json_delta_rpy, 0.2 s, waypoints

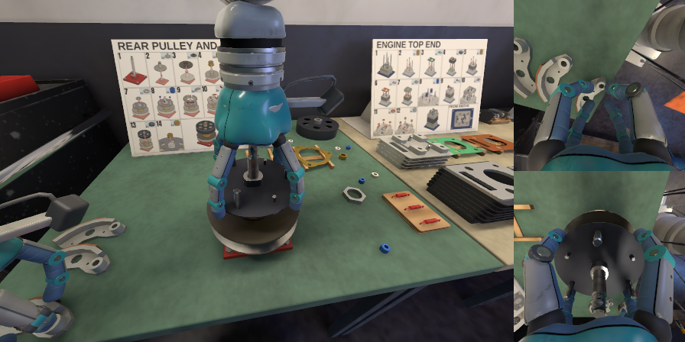R 345 -39 109, 0 0 -100, -69 72 0, 118, tips 0 -65 123, 66 0 123, 0 66 123, -66 0 123. L 246 212 45, -2 0 -100, -37 -93 1, 26, tips 0 19 123, 20 0 123, 0 -20 123, -19 0 123. Base. Head -9 38. Camera 162 -14 271, 78 -13 -62, -16 -99 0

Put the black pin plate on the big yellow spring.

{"right": {"position": {"x": -0.3, "y": 0.0, "z": 0.8}, "rotation": {"roll": 0.0, "pitch": 0.0, "yaw": 3.1}, "grip": 0.81, "thumb": {"thumb_x": 0.0, "thumb_y": 16.0, "thumb_z": 1.8}, "index": {"index_x": -22.9, "index_y": 4.0, "index_z": 2.9}, "middle": {"middle_x": 0.0, "middle_y": -24.5, "middle_z": 2.9}, "ring": {"ring_x": 22.1, "ring_y": 4.0, "ring_z": 2.6}}, "left": {"position": {"x": -0.1, "y": 0.0, "z": 0.0}, "grip": 0.21, "thumb": {"thumb_x": 0.0, "thumb_y": 0.1, "thumb_z": 0.0}, "index": {"index_x": 0.3, "index_y": 0.0, "index_z": 0.1}, "middle": {"middle_x": 0.0, "middle_y": -0.3, "middle_z": 0.1}, "ring": {"ring_x": -0.3, "ring_y": 0.0, "ring_z": 0.1}}}
